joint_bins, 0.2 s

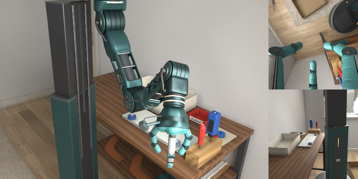R joints 36 37 102 -23 -103 -154, 480 -318 1076, 0 0 -100, -27 96 0, 62, tips 0 -40 153, 34 20 152, -34 20 152. Torso joints 759. Base. Camera 605 -907 1548, -35 85 -41, 92 39 1

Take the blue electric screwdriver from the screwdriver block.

128 133 115 129 135 131 108 128 128 128 128 128 128 128 128 128 128 141 128 128
